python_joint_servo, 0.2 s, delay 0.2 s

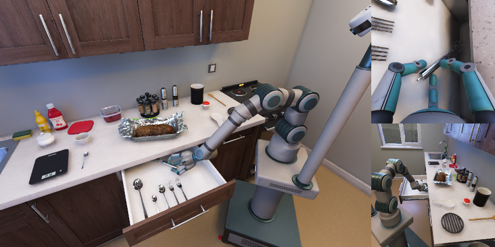R joints -29 2 67 73 57 -23 20, 647 200 27, 81 7 -59, 37 -84 40, 39, tips 0 -29 179, 26 15 179, -26 15 179. Camera 284 880 865, 30 -78 -55, -94 -35 -2
arm.servo_j([-0.507, 0.026, 1.172, 1.272, 0.995, -0.402, 0.347])
arm.gripper.move(0.039)
arm.move_thumb(0.000, -0.029, 0.179)
arm.move_index(0.026, 0.015, 0.179)
arm.move_middle(-0.026, 0.015, 0.179)

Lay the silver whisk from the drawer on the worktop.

arm.servo_j([-0.510, 0.026, 1.186, 1.265, 0.981, -0.408, 0.362])
arm.gripper.move(0.027)
arm.move_thumb(0.000, -0.025, 0.179)
arm.move_index(0.020, 0.011, 0.179)
arm.move_middle(-0.020, 0.011, 0.179)
